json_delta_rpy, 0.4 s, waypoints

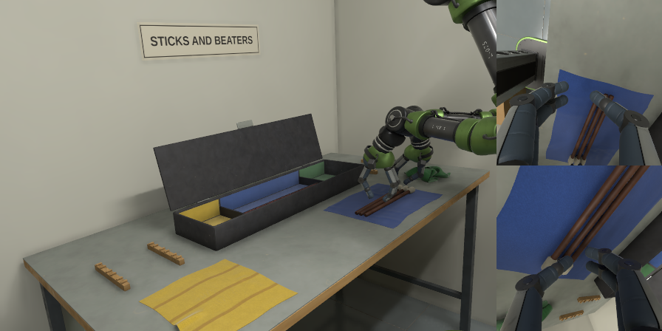R 345 -85 870, 48 2 -88, 65 66 37, 18, tips 0 -18 145, 12 17 147, -12 17 146. L 291 181 896, 0 0 -100, 99 15 0, 31, tips 0 25 145, 12 -24 146, -12 -24 146. Base. Camera -282 1231 1295, 72 -66 -24, -69 -72 -8

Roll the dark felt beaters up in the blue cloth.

{"right": {"position": {"x": -5.2, "y": -36.1, "z": 2.2}, "rotation": {"roll": -11.7, "pitch": 7.1, "yaw": 24.8}, "thumb": {"thumb_x": 0.0, "thumb_y": -0.1, "thumb_z": 0.0}, "index": {"index_x": 0.0, "index_y": 0.3, "index_z": 0.0}}, "left": {"position": {"x": -5.9, "y": -12.5, "z": -4.5}, "rotation": {"roll": 0.0, "pitch": 0.1, "yaw": -3.1}, "thumb": {"thumb_x": 0.0, "thumb_y": 0.3, "thumb_z": 0.1}, "index": {"index_x": 0.0, "index_y": -0.4, "index_z": 0.1}, "middle": {"middle_x": 0.0, "middle_y": -0.4, "middle_z": 0.1}}}
